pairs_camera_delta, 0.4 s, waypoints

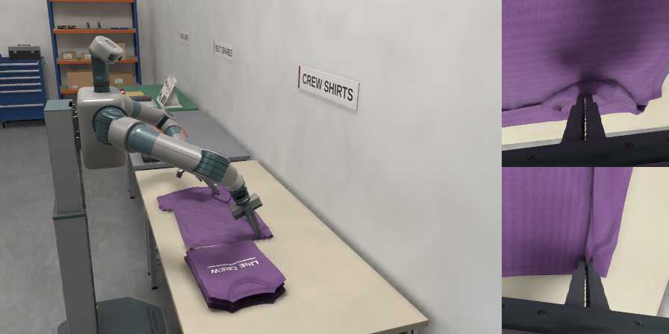R 31 280 2004, 37 83 42, 87 -47 14, 4. L -178 122 2402, 58 69 43, -31 -30 90, 4. Base. Camera 1750, 1 -94 -33

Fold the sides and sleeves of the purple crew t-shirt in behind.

R: position x=-4 y=+4 z=-1 rotation rx=+0.3 ry=+0.3 rz=-1.0 grip=+2 | L: position x=-11 y=+2 z=+8 rotation rx=+0.8 ry=-1.2 rz=+0.8 grip=-3 | base forward=+0 left=+0 turn_left=+0.0
